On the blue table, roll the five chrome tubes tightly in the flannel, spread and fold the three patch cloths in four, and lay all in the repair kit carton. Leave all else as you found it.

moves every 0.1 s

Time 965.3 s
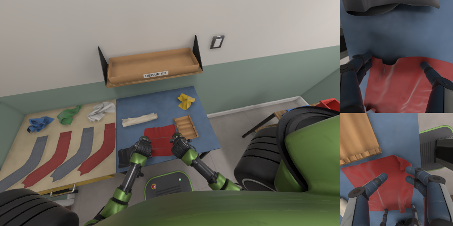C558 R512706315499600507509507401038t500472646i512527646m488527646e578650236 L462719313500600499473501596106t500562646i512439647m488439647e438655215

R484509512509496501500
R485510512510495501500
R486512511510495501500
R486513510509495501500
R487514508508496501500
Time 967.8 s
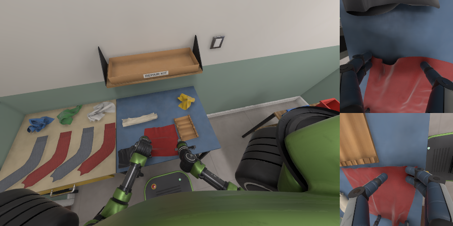C558 R519716312495596527519528406038t500472646i512527646m488527646e590643231 L462719313500600499473501596106t500562646i512439647m488439647e438655215

R512499492
R508496496
R504492499
R498486505498500500500
R495481509495500499500
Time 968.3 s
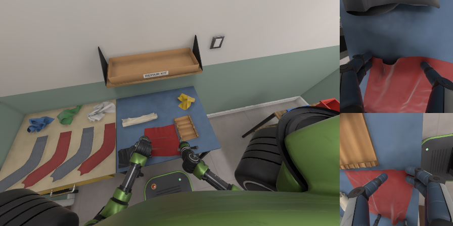C558 R521713312495596526519527405038t500472646i512527646m488527646e592641227 L461719313500600499473501596106t500562646i512439647m488439647e438655215

R491476514492500499500
R490476517490500498500
R490481515491500498500
R493487511493500498500
R496494506495500499500
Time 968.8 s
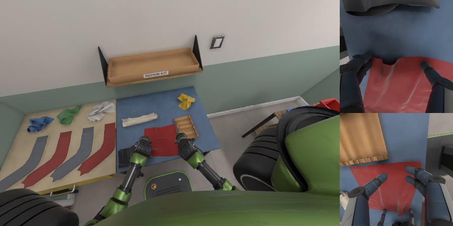C558 R518706317497599515519515403038t500472646i512527646m488527646e581646228 L462719313500600499473501596106t500562646i512439647m488439647e439655215

hold
hold
R500499499
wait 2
R499501502 L500498500
R497502505498499500500 L500495500
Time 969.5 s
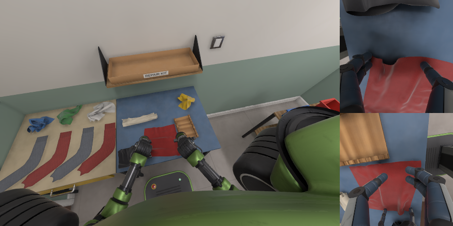C558 R518705318497599512519513403038t500472646i512527646m488527646e579647229 L462719313500600499473501596106t500562646i512439647m488439647e438655215

R494504510496499499500 L500492500
R493505512495499499500 L500489499t500506500i500494500m500494500
R494504509
L500495499
R499500501 Li500498500
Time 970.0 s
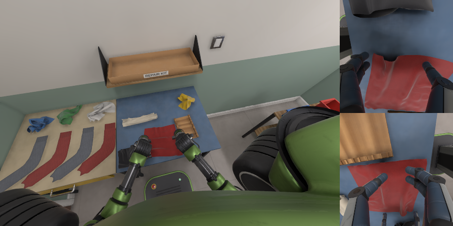C558 R513705321498600507519507402038t500472646i512527646m488527646e570648231 L459714312500600499474501597117t500568646i512434647m488433647e435653214

hold
hold
R497504506497500499500 L500495500t500496500i500505500m500504500
R494507512494499498500 L500490500501500500500t500488500i500512500m500512500
R493510516493499498500 L500488500502500500500i500512500m500512500
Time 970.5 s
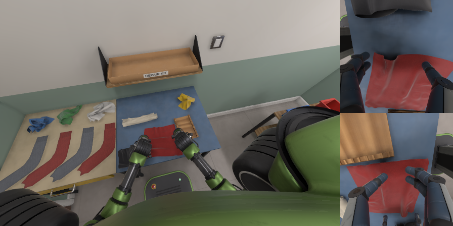C558 R514708324499600504521504402038t500472646i512527646m488527646e571652236 L462714313500600499473500596109t500564646i512438647m488437647e438654215

R495510515494499499500 L500488498504500501500t500489500i500512500m500512500
R496509513496500499500 L501491496507500502500t500489500i500512500m500512500
R497507511 L503492493510500502500t500488500i500512500m500512500
R498507509 L504493491511500503500t500489500i500512500m500512500
R498507508 L505494490512499503500t500489500i500512500m500512500
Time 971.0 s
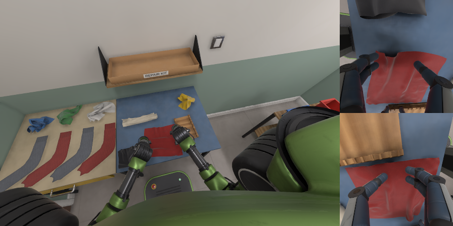C558 R510710328501600498520498402038t500472646i512527646m488527646e561652240 L460708311497599510474490596073t500546646i512456647m488456647e431651209

R499507507 L504495490513499503500t500488500i500512500m500512500
R499507506 L504497491513499503500t500488500i500512500m500512500
R499510503 L502500493512499503500t500492500i500506500m500506500
R499512501 L502503495511500503500t500492498i500506499m500506499
R500512500 L501505497508500503500t500497500i500503500m500503500
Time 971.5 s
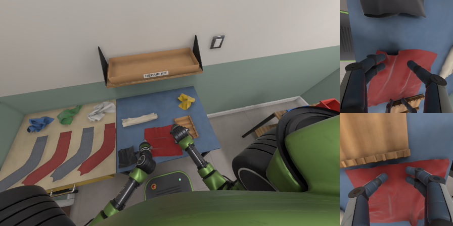C558 R512716332501600498521498402038t500472646i512527646m488527646e563655244 L464709308492596528473471592045t500531645i512469646m488469647e426650205

R501510499 L501506498506500502500t500493498i500506499m500506499
L501504499504500501500t500484495i500513497m500513497
R500503499 Lt500497500i500502500m500502500
Rt500499500 Lt500504502i500498501m500498501
hold
